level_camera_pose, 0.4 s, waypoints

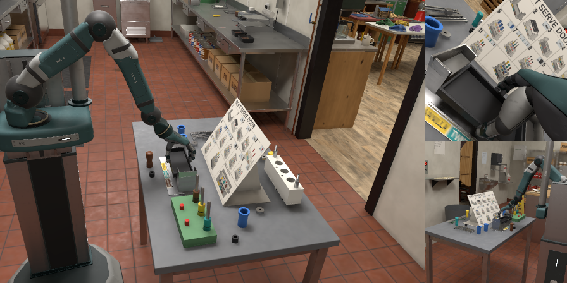R -81 789 1253, 1 100 -4, 96 0 27, 74, tips 15 3 125, 21 92 126, 4 92 126. Base. Camera 1714, 4 49 87, 100 -7 0
R480697563501600496596500527074t500500500i500500500m500500500 B500500500

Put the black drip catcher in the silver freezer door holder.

R480700563501600496596500527059t501527498i499482500m500490500
